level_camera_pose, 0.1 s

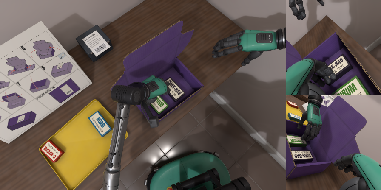R 295 527 302, -26 96 5, -95 -27 18, 96, tips 15 -13 123, 21 106 124, 4 107 126, -12 107 122, -28 102 104. L 33 611 185, 0 100 0, -80 0 -60, 61, tips 15 -7 125, 21 -83 126, 4 -82 125, -13 -82 122, -28 -81 110. Base. Camera 1449, -3 95 31, 100 3 0
R574632325474596505405473518096t500500500i500500500m500500500r500500500l500500500 L508653296500600500420500440061t500500500i500500500m500500500r500500500l500500500 B500500500

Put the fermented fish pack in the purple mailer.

Ri500501500m500501500l499502499 L503644292500600500420500440083t500510500i500487500m500486500r500485500l501486497
